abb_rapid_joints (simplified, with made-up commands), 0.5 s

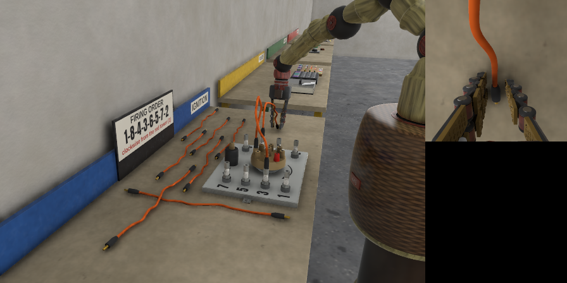R joints 71 54 52 18 5 62 -140, 287 -688 38, 5 11 -99, 91 -41 -1, 27. Torso joints 396. Base. Camera 626 872 572, -2 -93 -37, -100 2 1
MoveAbsJ [71.3,54.0,51.7,17.5,5.2,61.9,-139.8], v10, fine, tool0;
g_MoveTo 27.2;
Set_torso [396.3];
Set_base [0.0,0.0,0.0];

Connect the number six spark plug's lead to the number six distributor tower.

MoveAbsJ [71.3,54.0,51.6,17.6,5.1,62.1,-139.7], v10, fine, tool0;
g_MoveTo 0.2;
Set_base [0.3,0.0,0.0];
